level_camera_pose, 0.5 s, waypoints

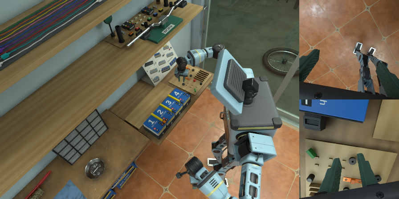R 95 1328 1191, -1 100 -1, -96 -1 29, 30. L 80 1244 341, 0 100 0, -5 0 100, 104. Base. Camera 1474, -11 79 60, 99 14 0
R524832548499600499404499529030 L520811335500600500495500600104 B500500500

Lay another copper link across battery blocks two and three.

R537846577499600499420500560030
